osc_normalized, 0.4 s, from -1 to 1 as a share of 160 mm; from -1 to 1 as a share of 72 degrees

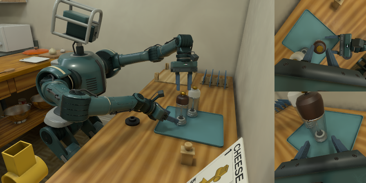R 528 2 52, 63 58 -52, 68 -74 0, 73. L 566 37 193, 13 -24 -96, -88 -47 0, 40. Base. Camera 702 -816 528, -36 85 -39, 92 39 0

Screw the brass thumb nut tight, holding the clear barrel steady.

[0.030, 0.041, -0.053, 0.009, -0.004, -0.002, -0.33, 0.003, -0.004, -0.009, 0.146, 0.082, 0.004, 0.27, 0.000, 0.000, 0.000]
